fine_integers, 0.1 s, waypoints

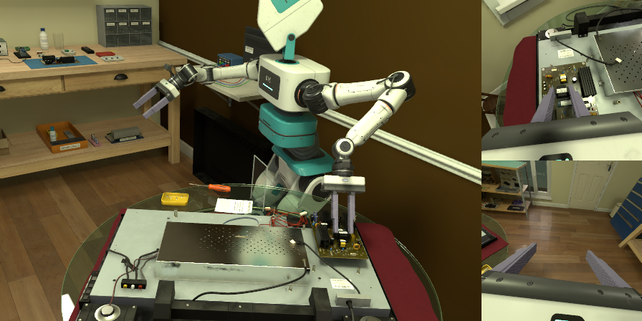R 648 -157 267, 81 11 -57, 13 -99 0, 128. L 168 689 132, 20 56 -81, 94 -34 -1, 36. Base. Camera 923 1664 888, -34 -84 -42, -94 35 6
64841,-15710,26657,-27248,-1822,-14230,12800,16764,68924,13194,-22008,-15369,-7147,3561,0,0,0

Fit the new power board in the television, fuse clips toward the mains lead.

64820,-15706,26671,-27240,-1812,-14239,12800,16718,68854,12874,-22086,-15341,-7245,2557,-1,-3,-1
